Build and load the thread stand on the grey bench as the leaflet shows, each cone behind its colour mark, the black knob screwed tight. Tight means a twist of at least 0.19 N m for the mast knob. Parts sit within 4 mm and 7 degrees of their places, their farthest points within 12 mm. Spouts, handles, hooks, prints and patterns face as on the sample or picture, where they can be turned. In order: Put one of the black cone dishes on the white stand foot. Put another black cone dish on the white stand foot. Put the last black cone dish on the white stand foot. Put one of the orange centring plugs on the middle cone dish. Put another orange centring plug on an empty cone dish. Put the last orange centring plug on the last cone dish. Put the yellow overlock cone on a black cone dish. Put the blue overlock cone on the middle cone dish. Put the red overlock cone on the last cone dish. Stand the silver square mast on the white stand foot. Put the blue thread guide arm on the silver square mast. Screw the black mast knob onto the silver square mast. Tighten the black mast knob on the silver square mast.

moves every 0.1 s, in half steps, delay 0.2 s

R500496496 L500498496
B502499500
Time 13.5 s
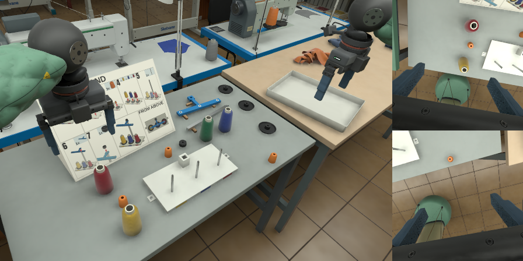C542 R605598409500600500581500559110e717574358 L450607356500600500581500559110e409571237

B506496500
B512492500
B517488500
B523484500
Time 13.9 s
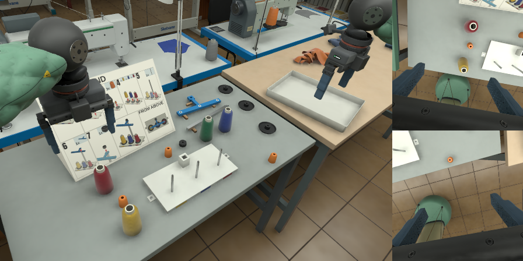C542 R605598410500600500581500559110e717574360 L450607357500600500581500559110e409571239

B528481500
B531478500
B533477500
B535476501
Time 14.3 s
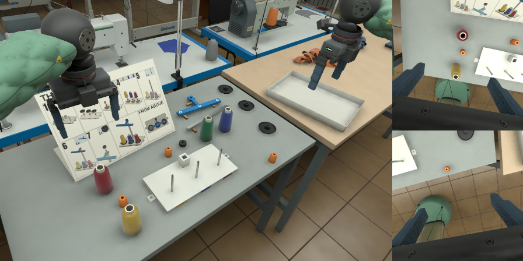C542 R605598423500600500581500559110e717574371 L450607371500600500581500559110e409571250

B536476500
B535476500
B533477500
B530479500
